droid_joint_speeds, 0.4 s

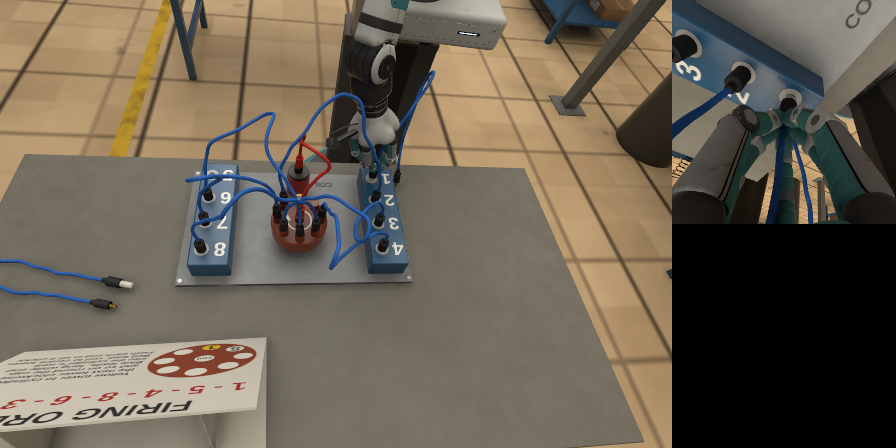R joints 19 29 125 28 31 157, 463 -75 918, 4 24 -97, -94 35 5, 9, tips 0 -12 147, 11 -3 148, 7 10 147, -8 11 147, -12 -4 147. Torso joints 755. Base. Camera 1036 -229 1537, -54 9 -84, -2 99 12

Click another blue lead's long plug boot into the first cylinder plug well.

[0.00, 0.00, 0.00, 0.00, 0.00, 0.00, 1.00, 0.000, 0.015, 0.001, -0.011, 0.002, 0.006, 0.002, 0.001, 0.001, 0.010, -0.013, 0.006, -0.001, 0.000, 0.001, 0.000, 0.000, 0.000, 0.000]
